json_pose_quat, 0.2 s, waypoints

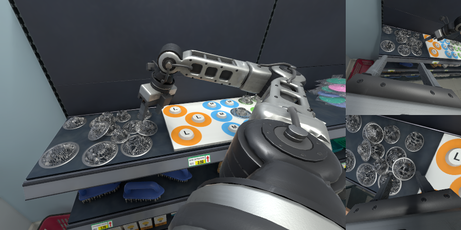R 381 -395 1103, 40 2 -92, -20 -97 -11, 63. L 374 -5 1247, 38 -73 -57, -84 -53 12, 83. Base. Head -58 33. Camera 87 -75 1373, 45 -71 -54, -85 -53 0
{"right": {"position": [0.381, -0.395, 1.103], "rotation": [0.035, -0.973, 0.108, -0.200], "gripper": 0.063}, "left": {"position": [0.374, -0.005, 1.247], "rotation": [0.271, 0.787, -0.405, 0.378], "gripper": 0.083}, "base": [0.000, 0.000, 0.000], "head": [-1.011, 0.576]}

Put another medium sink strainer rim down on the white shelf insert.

{"right": {"position": [0.396, -0.396, 1.066], "rotation": [0.033, -0.973, 0.112, -0.199], "gripper": 0.100}, "left": {"position": [0.374, -0.004, 1.247], "rotation": [0.270, 0.790, -0.403, 0.376]}, "base": [0.000, 0.000, 0.001]}
